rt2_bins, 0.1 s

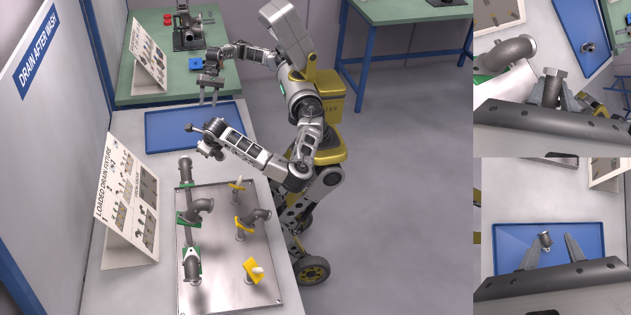R 410 -131 185, 22 47 -86, 92 20 34, 47. L 429 237 228, 14 -56 -81, -63 -68 37, 29. Base. Camera 435 1419 1176, -7 -76 -64, -99 12 -3

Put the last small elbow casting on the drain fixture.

0 128 124 119 121 130 135 146 122 147 125 139 129 124 212 128 128 128
